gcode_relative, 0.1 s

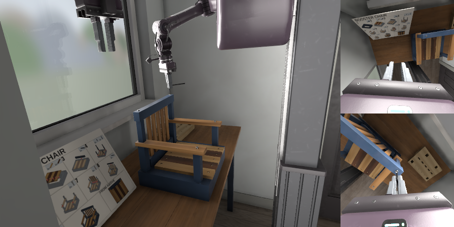R 447 -255 387, -6 -6 -100, 72 -69 0, 5. L 402 238 576, 0 0 -100, -24 -97 0, 20. Base. Camera 12 694 546, 41 -87 -29, -91 -41 -7

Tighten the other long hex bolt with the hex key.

T1 G91 G1 X-0.5 Y0.4 Z-2.9 A0.0 B0.0 C-0.2 S4.1
